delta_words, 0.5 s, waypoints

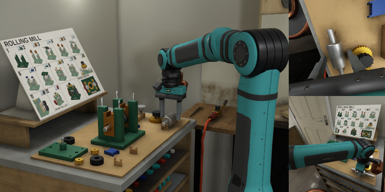R 99 526 1619, 0 100 0, -90 0 44, 56. Camera 576, 0 27 96, 100 0 0

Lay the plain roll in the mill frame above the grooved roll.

R down 12 tipaway 0 close 40
